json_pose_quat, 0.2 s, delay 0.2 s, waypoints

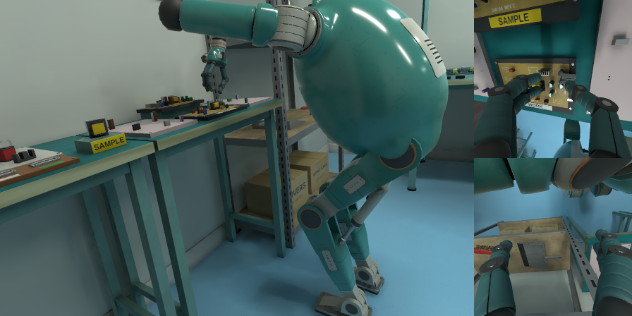R 220 -283 1036, 1 -1 -100, 0 100 -1, 126, tips 0 -75 146, 12 74 147, -12 74 147. L 469 149 886, 4 28 -96, -5 -96 -28, 36, tips 0 27 146, 12 -26 147, -12 -26 147. Base. Camera -321 1001 949, 62 -73 -29, -78 -61 -12
{"right": {"position": [0.220, -0.283, 1.036], "rotation": [0.004, 0.000, 1.000, -0.004], "gripper": 0.126, "thumb": [0.000, -0.075, 0.146], "index": [0.012, 0.074, 0.147], "middle": [-0.012, 0.074, 0.147]}, "left": {"position": [0.469, 0.149, 0.886], "rotation": [0.140, -0.990, 0.029, -0.018], "gripper": 0.036, "thumb": [0.000, 0.027, 0.146], "index": [0.012, -0.026, 0.147], "middle": [-0.012, -0.026, 0.147]}, "base": [0.000, 0.000, 0.000]}

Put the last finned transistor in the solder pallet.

{"right": {"position": [0.221, -0.282, 1.037], "rotation": [0.000, 0.000, 1.000, 0.000]}, "left": {"position": [0.468, 0.125, 0.882], "rotation": [0.183, -0.964, 0.194, 0.009], "thumb": [0.000, 0.027, 0.145]}}
